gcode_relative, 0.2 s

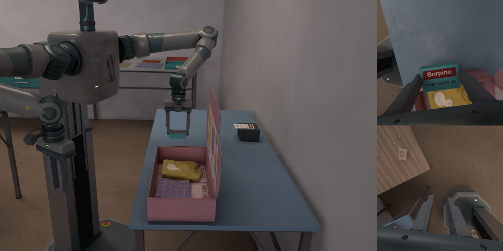R 297 -491 191, 0 1 -100, -98 17 0, 30. L 387 207 150, -2 3 -100, 92 38 -1, 84. Base. Camera 1025 -1195 752, -36 87 -34, 92 39 3

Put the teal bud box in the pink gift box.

T2 G91 G1 X6.2 Y-30.2 Z-0.2 A-0.2 B0.0 C-6.6 S81.2
